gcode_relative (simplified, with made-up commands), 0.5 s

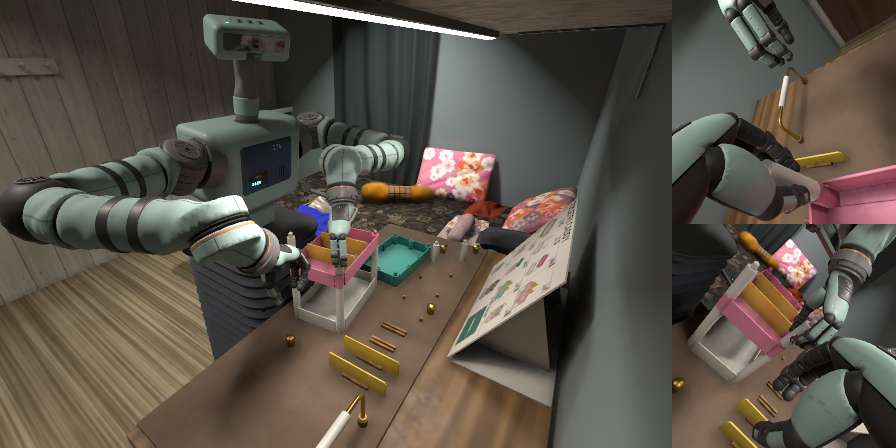R 448 -307 1034, 0 9 -100, -3 100 9, 30, tips 13 18 104, 18 61 105, 4 61 105. L 438 -146 1008, 2 0 -100, -60 80 -1, 11, tips 13 -28 105, 18 -51 105, 3 -51 105. Base. Camera 776 -617 1374, -53 73 -44, 82 58 -2

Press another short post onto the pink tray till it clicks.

T1 G91 G1 X0.0 Y0.0 Z0.0 A0.0 B0.0 C0.0 S30.5
T2 G91 G1 X0.0 Y-0.4 Z-4.7 A0.0 B0.0 C0.0 S12.9
T2 M100 (thumb) -1.0 14.3 4.2
T2 M100 (index) 0.5 -8.5 2.6
T2 M100 (middle) -0.5 -6.8 2.2
